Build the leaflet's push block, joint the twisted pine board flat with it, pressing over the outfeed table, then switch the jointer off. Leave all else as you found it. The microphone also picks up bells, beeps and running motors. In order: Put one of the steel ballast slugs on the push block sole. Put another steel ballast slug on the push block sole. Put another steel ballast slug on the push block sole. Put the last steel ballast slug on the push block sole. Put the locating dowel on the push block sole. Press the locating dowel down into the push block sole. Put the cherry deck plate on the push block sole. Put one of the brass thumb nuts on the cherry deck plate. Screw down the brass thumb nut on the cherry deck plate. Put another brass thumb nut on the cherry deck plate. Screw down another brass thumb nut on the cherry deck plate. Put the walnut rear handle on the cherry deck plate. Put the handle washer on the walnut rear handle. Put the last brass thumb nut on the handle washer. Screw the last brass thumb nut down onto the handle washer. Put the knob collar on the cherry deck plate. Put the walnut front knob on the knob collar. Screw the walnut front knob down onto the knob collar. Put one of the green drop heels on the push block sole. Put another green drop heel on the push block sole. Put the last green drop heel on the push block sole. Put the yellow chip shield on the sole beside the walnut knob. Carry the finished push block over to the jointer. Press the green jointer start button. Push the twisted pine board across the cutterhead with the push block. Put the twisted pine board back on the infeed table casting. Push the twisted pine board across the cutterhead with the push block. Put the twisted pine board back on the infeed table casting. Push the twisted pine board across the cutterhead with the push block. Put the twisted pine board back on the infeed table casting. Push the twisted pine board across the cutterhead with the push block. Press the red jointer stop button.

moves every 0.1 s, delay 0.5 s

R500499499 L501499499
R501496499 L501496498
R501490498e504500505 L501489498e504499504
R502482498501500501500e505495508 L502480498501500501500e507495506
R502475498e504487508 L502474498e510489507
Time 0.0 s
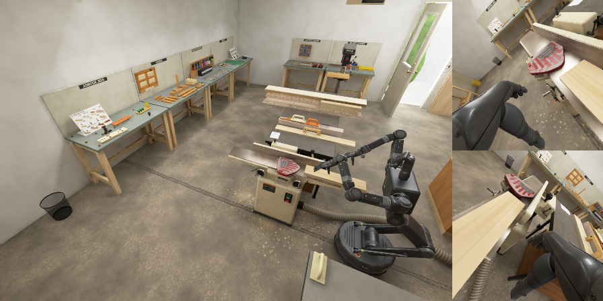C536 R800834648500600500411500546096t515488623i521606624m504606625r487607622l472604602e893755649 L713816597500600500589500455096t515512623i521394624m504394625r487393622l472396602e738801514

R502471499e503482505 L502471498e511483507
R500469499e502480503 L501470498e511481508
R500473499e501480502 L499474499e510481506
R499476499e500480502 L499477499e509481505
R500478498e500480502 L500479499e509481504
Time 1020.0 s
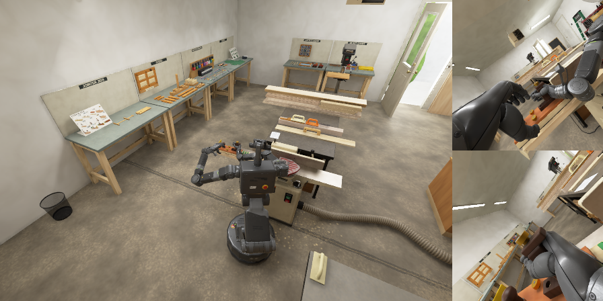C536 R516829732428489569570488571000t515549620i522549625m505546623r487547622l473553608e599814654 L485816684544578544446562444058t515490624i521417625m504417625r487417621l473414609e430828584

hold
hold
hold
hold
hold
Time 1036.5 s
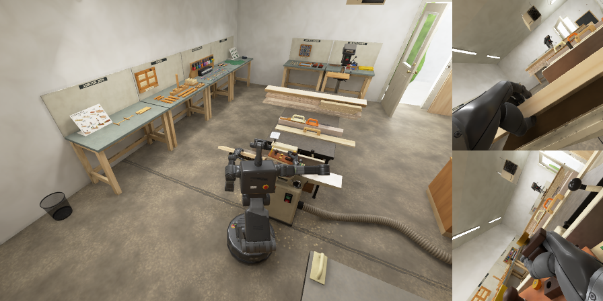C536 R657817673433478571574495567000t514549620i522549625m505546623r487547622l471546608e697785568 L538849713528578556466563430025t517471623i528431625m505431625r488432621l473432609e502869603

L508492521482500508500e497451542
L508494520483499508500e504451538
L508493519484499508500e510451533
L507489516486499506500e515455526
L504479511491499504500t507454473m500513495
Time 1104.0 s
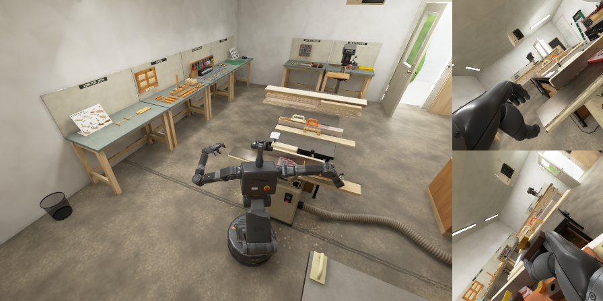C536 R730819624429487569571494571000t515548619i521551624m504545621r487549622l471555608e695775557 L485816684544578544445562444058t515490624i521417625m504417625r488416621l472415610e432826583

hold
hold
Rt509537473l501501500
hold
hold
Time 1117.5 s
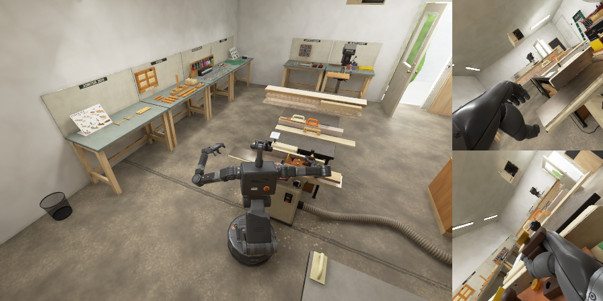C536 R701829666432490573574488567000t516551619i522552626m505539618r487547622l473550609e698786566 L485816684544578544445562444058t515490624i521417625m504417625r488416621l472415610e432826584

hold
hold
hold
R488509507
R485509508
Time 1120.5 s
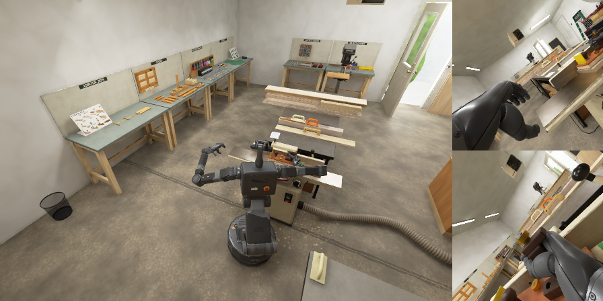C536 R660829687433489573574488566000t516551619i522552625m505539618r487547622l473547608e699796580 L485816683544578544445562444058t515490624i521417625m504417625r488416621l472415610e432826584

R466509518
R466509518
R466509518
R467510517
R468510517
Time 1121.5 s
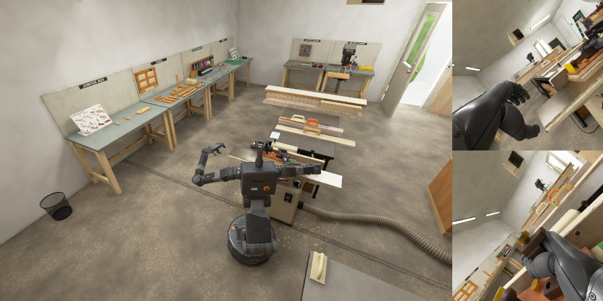C536 R637829699433489573574488566000t516551619i522552625m505539618r487547622l473547608e695806596 L485816683544578544445562444058t515490624i521417625m504417625r488416621l472415610e432826584

R468510517
R467510517
R467510517
R468510517
R468510517
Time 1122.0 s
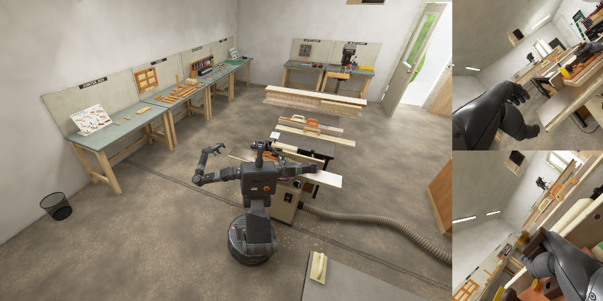C536 R626829705433489573574488566000t516551619i522552625m505539618r487547622l473547608e691811605 L485816683544578544445562444058t515490624i521417625m504417625r488416621l472415610e432826584

R469510517
R468510516
R467510517
R467510517
R467510517
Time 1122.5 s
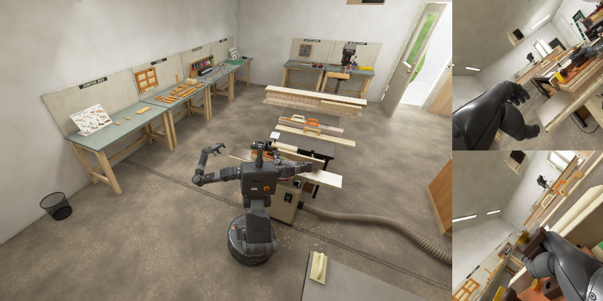C536 R614829711432489573574488567000t516551619i522552625m505539618r487547622l473547608e685816614 L485816683544578544445562444058t515490624i521417625m504417625r488416621l472415610e432826584

R468510517
R469511516
R468511517
R468510517
R468510517
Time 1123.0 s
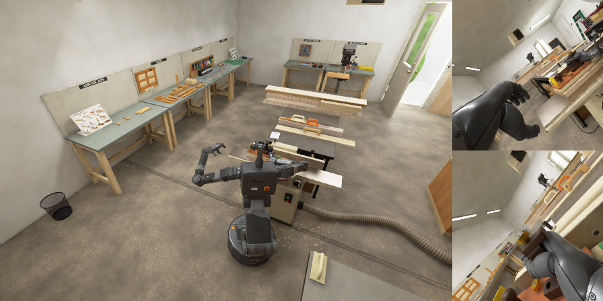C536 R603829717432489573574488566000t516551619i522552625m505539618r487547622l473547608e677820622 L485816683544578544445562444058t515490624i521417625m504417625r488416621l472415610e432826584

R468511517
R468511517
R469511516
R469510516
R469510516
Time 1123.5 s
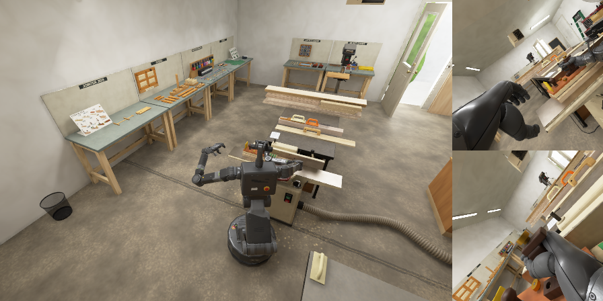C536 R593829722432489573574488567000t516551619i522552625m505539618r487547622l473547608e668824630 L485816683544578544445562444058t515490624i521417625m504417625r488416621l472415610e432826584

R469511517
R469511516
R470511516
R470511516
R469511516
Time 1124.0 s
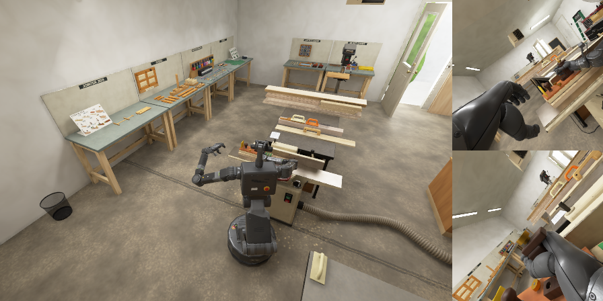C536 R581829728432489573574488567000t516551619i522552625m505539618r487547622l473547608e658827636 L485816683544578544445562444058t515490624i521417625m504417625r488416621l472415610e432826584

R469511516
R470511516
R470511516
R471511516
R471511516
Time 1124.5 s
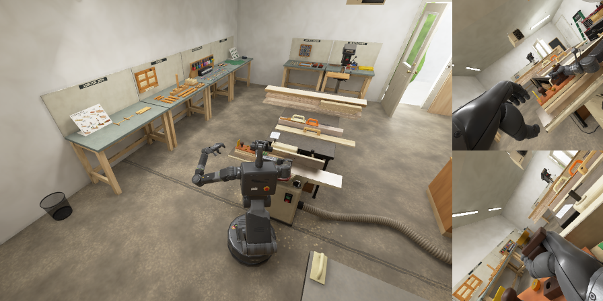C536 R569829734432489573574488567000t516551619i522552625m505539618r487547622l473547608e646829641 L485816683544578544445562444058t515490624i521417625m504417625r488416621l472415610e432826584

R472511515
R473511515
R474511514
R474511514
R474511514
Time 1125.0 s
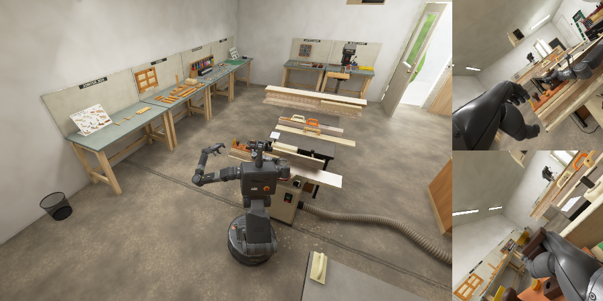C536 R557829740432489573574488567000t516551619i522552625m505539618r487547622l473547608e633830645 L485816683544578544445562444058t515490624i521417625m504417625r488416621l472415610e432826584

R474511514
R474511514
R476511513
R477512512
R478512511m500499500
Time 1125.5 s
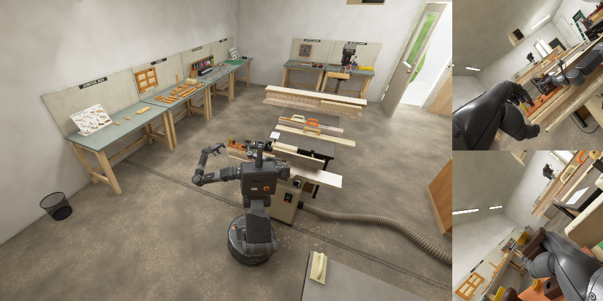C536 R546829746432489573573489567000t515550619i522552625m505538618r487547622l472547608e619829647 L485816683544578544445562444058t515490624i521417625m504417625r488416621l472415610e432826584

R482512508
R490511502i496471483
hold
R502508494
hold
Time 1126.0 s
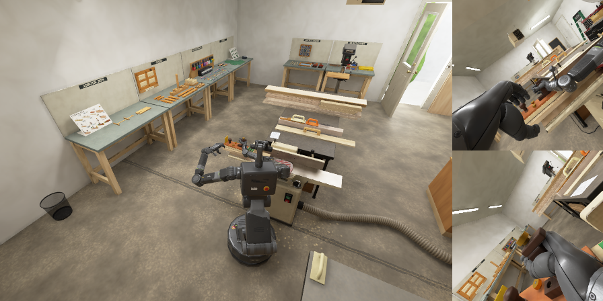C536 R534829753432488572574491567000t515550619i522551625m505538618r487547622l472547608e600825647 L485816683544578544445562444058t515490624i521417625m504417625r488416621l472415610e432826584

hold
hold
hold
R502508494
hold
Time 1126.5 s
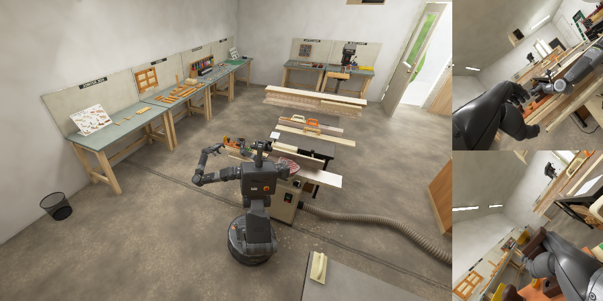C536 R530830756433491573574488566000t515551619i522552625m505538618r487547622l473547608e581819642 L485816683544578544445562444058t515490624i521417625m504417625r488416621l472415610e432826584

hold
hold
hold
hold
hold
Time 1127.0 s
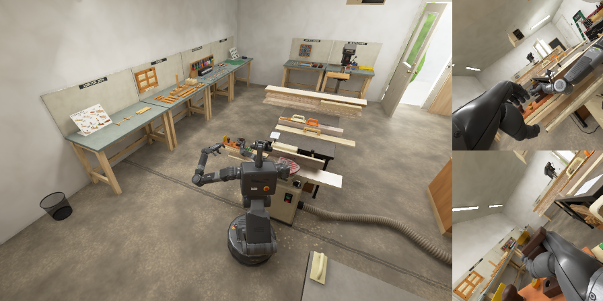C536 R530830756433490573574488566000t515551619i522552625m505538618r487547622l473547608e581819642 L485816683544578544445562444058t515490624i521417625m504417625r488416621l472415610e432826584

hold
hold
hold
hold
hold
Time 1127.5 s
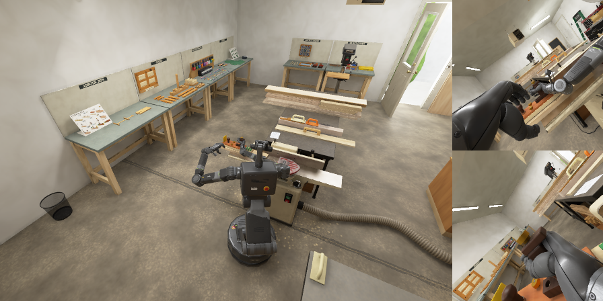C536 R530830756433490573574488566000t515551619i522552625m505538618r487547622l473547608e581819642 L485816683544578544445562444058t515490624i521417625m504417625r488416621l472415610e432826584

hold
hold
hold
hold
hold
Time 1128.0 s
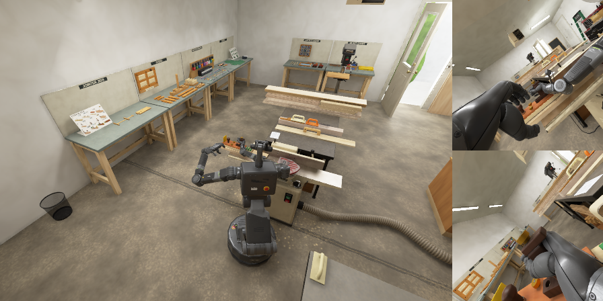C536 R530830756433490573574488566000t515551619i522552625m505538618r487547622l473547608e581819642 L485816683544578544445562444058t515490624i521417625m504417625r488416621l472415610e432826584

hold
hold
hold
hold
hold
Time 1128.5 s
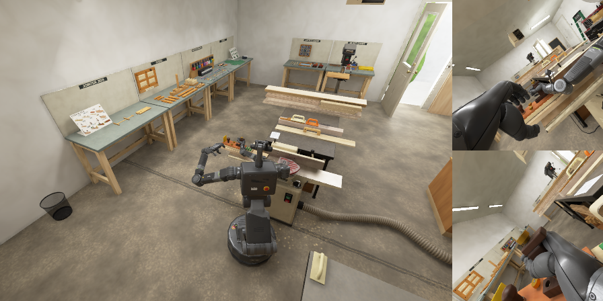C536 R530830756433490573574488566000t515551619i522552625m505538618r487547622l473547608e581819642 L485816683544578544445562444058t515490624i521417625m504417625r488416621l472415610e432826584

hold
hold
hold
hold
hold
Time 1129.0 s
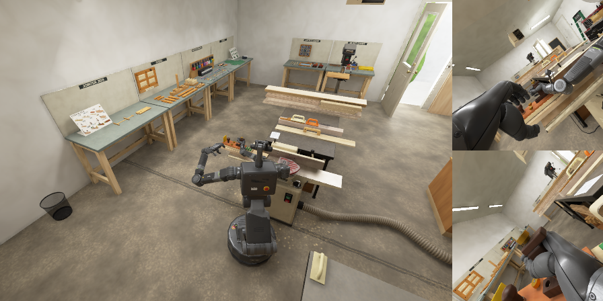C536 R530830756433490573574488566000t515551619i522552625m505538618r487547622l473547608e581819642 L485816683544578544445562444058t515490624i521417625m504417625r488416621l472415610e432826584

hold
hold
hold
hold
hold
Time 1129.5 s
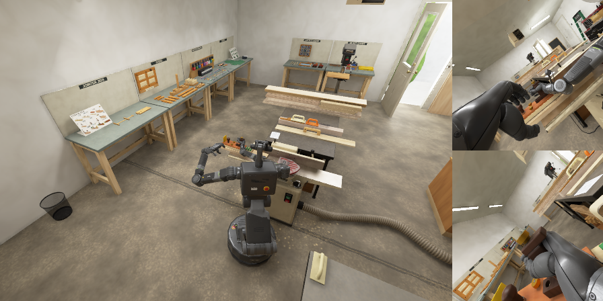C536 R530830756433490573574488566000t515551619i522552625m505538618r487547622l473547608e581819642 L485816683544578544445562444058t515490624i521417625m504417625r488416621l472415610e432826584

hold
hold
hold
hold
hold
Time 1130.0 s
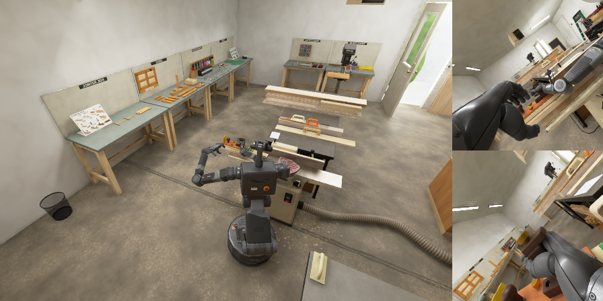C536 R530830756433490573574488566000t515551619i522552625m505538618r487547622l473547608e581819642 L485816683544578544445562444058t515490624i521417625m504417625r488416621l472415610e432826584

hold
hold
hold
hold
hold
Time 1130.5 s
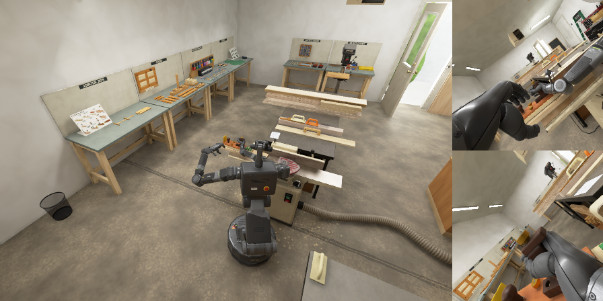C536 R530830756433490573574488566000t515551619i522552625m505538618r487547622l473547608e581819642 L485816683544578544445562444058t515490624i521417625m504417625r488416621l472415610e432826584

hold
hold
hold
hold
hold
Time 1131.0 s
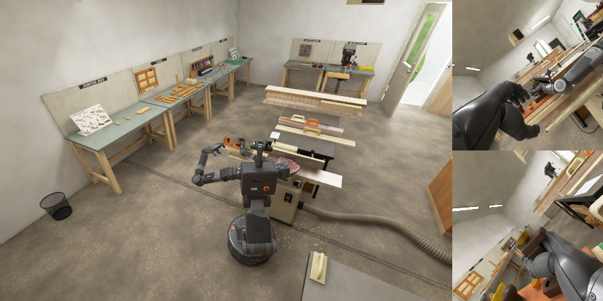C536 R530830756433490573574488566000t515551619i522552625m505538618r487547622l473547608e581819642 L485816683544578544445562444058t515490624i521417625m504417625r488416621l472415610e432826584

hold
hold
hold
hold
hold
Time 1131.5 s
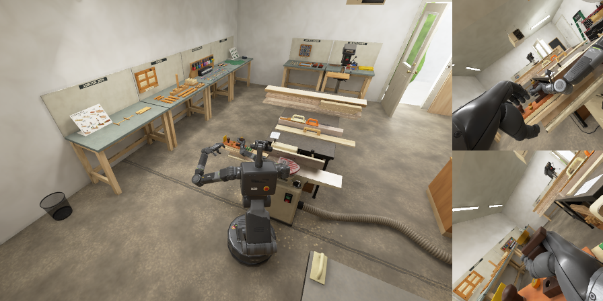C536 R530830756433490573574488566000t515551619i522552625m505538618r487547622l473547608e581819642 L485816683544578544445562444058t515490624i521417625m504417625r488416621l472415610e432826584

hold
hold
hold
hold
hold
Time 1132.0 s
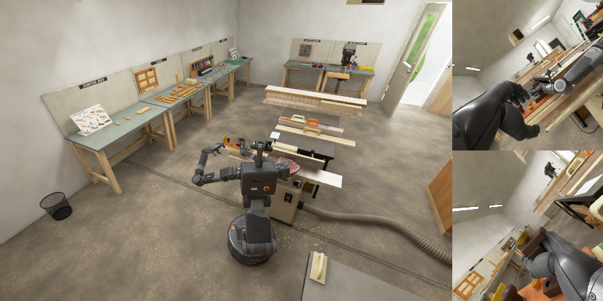C536 R530830756433490573574488566000t515551619i522552625m505538618r487547622l473547608e581819642 L485816683544578544445562444058t515490624i521417625m504417625r488416621l472415610e432826584

hold
hold
hold
hold
hold
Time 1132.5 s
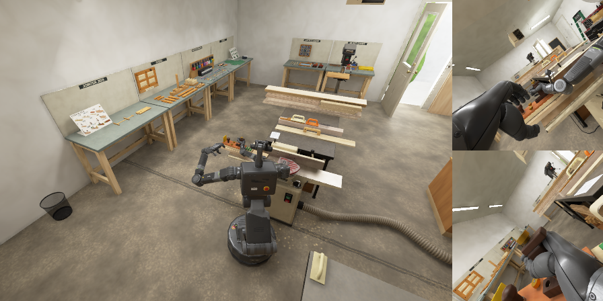C536 R530830756433490573574488566000t515551619i522552625m505538618r487547622l473547608e581819642 L485816683544578544445562444058t515490624i521417625m504417625r488416621l472415610e432826584

hold
R503507494e508513500
R504507493505499509500t506529481i497477488e518515504
R504506492t502511495i499492497e517514503
Rt500499500i500501500m500501500r500501500l500501500e508510499
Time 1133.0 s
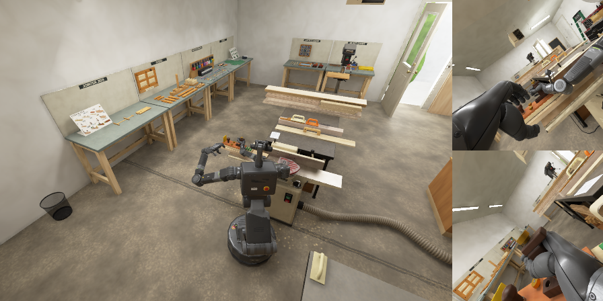C536 R530830756433490573574488566000t515551619i522552625m505538618r487547622l473547608e581819642 L485816683544578544445562444058t515490624i521417625m504417625r488416621l472415610e432826584

Rm500502500r500502500
Rt499499499i499501499m500502500r500503500l500503500
Rt499499499i500500499m500503500r500503500l499502500
Rt499493501i500505499m500510502r500507500l499506500
Rt499480504i500511499m500521505r500518501l498519501
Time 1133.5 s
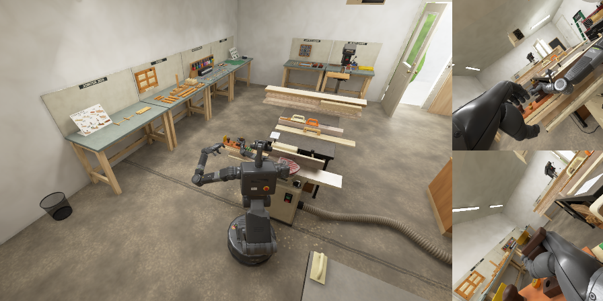C536 R530829756432489573574489567000t515549620i522553626m505538618r487547622l473547608e586821644 L484816684544578544446562444058t515490624i521417625m504417625r488416621l472415610e432827584

Rt498467506i500518499m500524507r500521500l500526500
R502508495t498466504i498520499m500524506r500521500l502530498
Rt500483502i499512500m499520503r500514499l503523497
Rt500496501l502516497
Ri500500501l502509497
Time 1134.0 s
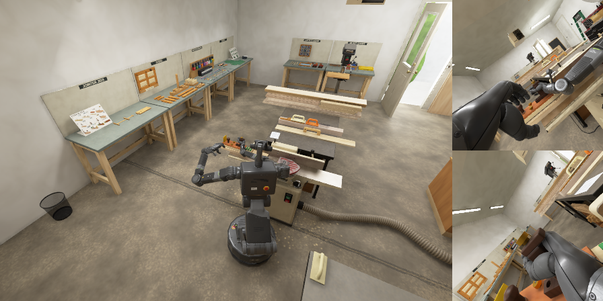C536 R530829755432487572574489567000t517547618i523558625m505543617r487553622l474553608e587821644 L484816684544578544446562444058t515490624i521417625m504417625r488416621l472415610e432826583

Rl500506498
Rt500499500i500501501m500502501r500501500l502501500
Rt500493499i500506500m500508500r500506500l501507499
Rt500488500i500512500m500513500r500511500l502507499
Rt500488500i500512500m500512500r499512500l501507497
